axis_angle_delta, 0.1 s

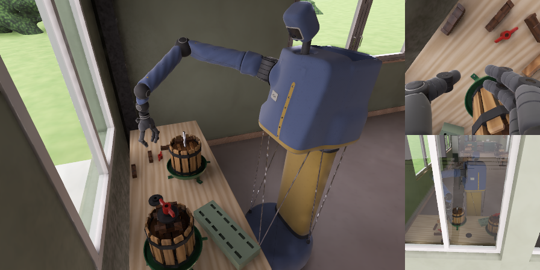R 818 -402 266, -1 -1 -100, -82 -57 2, 42, tips 0 -33 177, 15 31 178, -15 31 178. Base. Camera 890 893 1095, -27 -80 -54, -94 34 -4

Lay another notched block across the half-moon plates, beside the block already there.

position: 4.5 -1.3 -3.3; rotation: -0.01 -0.08 -1.00 7.5; thumb: 0.0 0.0 0.0; index: 0.0 0.0 0.0; middle: 0.0 0.0 0.0
base: 0.0 0.0 0.0
